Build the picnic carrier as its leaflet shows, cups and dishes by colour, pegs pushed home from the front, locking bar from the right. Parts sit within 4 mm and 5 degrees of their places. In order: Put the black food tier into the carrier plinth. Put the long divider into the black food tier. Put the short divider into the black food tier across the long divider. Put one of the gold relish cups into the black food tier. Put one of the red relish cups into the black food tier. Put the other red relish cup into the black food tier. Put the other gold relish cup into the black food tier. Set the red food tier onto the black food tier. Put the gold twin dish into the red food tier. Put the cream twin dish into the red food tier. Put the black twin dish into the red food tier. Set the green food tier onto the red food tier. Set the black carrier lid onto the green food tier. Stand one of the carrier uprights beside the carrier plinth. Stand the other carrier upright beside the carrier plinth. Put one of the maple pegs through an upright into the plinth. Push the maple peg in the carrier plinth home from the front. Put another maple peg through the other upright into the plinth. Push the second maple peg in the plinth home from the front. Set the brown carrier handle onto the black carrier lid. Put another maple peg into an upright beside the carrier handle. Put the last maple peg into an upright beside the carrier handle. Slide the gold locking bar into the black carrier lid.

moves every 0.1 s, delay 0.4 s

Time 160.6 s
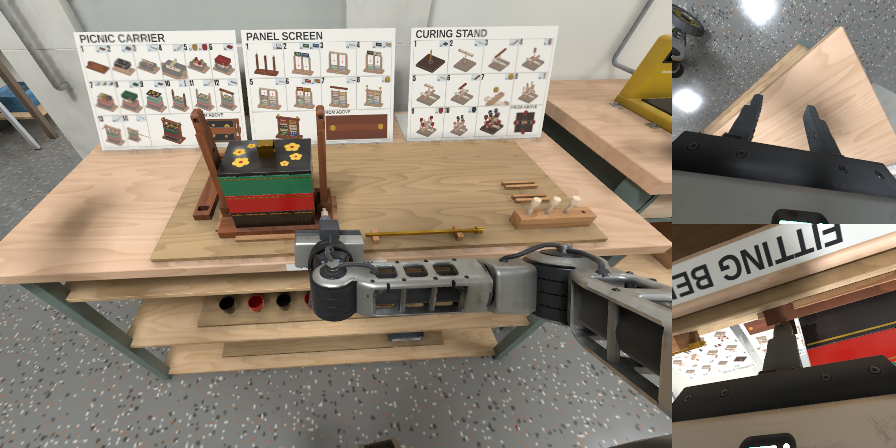C546 R497599351492535593400493494000e573574297 L361579326499600500436500577052e381529257 E490546

R501501503
hold
R501501502
R501499496
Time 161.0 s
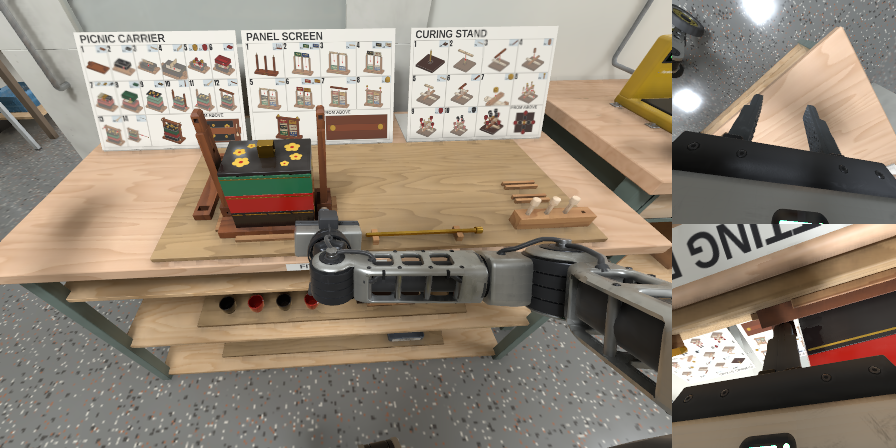C546 R496599355491535593400493493000e573573298 L361579326499600500436500577052e381529257 E490546

R503497489499500501500e503499500
R512495481496501505500e514498497
R524494480492503510500
R539494490486505516500
R551493501481507522500
R557492505478508524500
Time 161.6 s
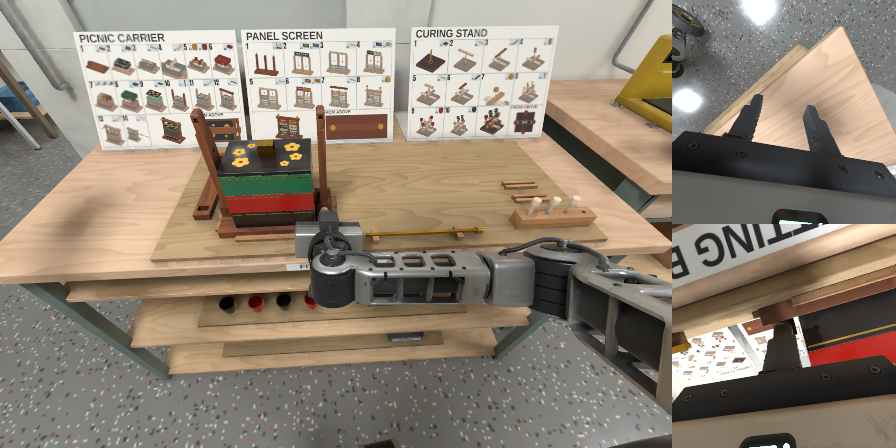C546 R498598352491536593401492493000e576573297 L361579326500600500436500576052e381529257 E490546

R557491505478509523528
R556492504477510521500
R556492504476512520500
R557491504476514518500
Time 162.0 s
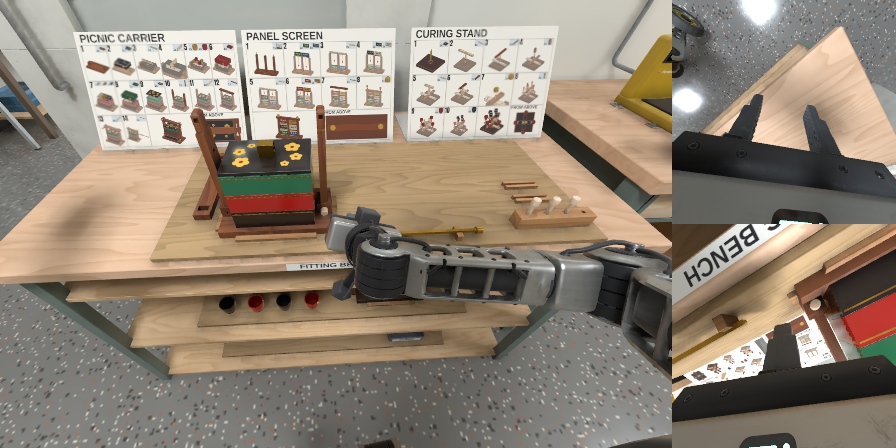C546 R513595348487550585405469504000e591569292 L361579326500600500436500577052e381529257 E490546

R557491503476515517500
R556491503475516516500
R556491504475516514500
R557491503474517512500
